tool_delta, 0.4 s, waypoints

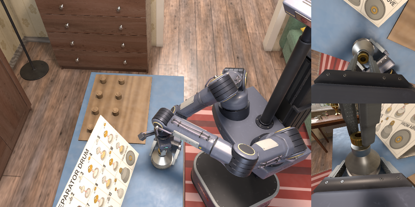R 26 1194 627, -37 42 -83, -92 0 40, 102. L 23 1106 625, 0 100 0, -23 0 97, 33. Base. Camera 1213, 0 78 62, 100 0 0

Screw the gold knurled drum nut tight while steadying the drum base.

R500499500500500500489 L500501499500500503515 B500500500
